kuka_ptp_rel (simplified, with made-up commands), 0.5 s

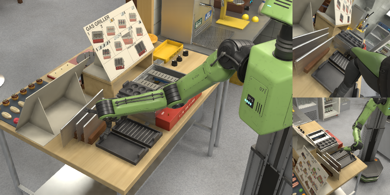R joints 16 35 74 -113 125, 391 -518 947, 5 -8 -100, -77 -64 1, 96, tips 15 -25 116, 21 119 116, 4 119 117, -12 120 113. Torso joints 867. Base. Camera 823 604 2008, -38 -71 -60, -88 47 0

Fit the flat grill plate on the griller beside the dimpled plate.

PTP_REL {A1 0.27, A2 -4.45, A3 -10.05, A4 6.43, A5 9.97}
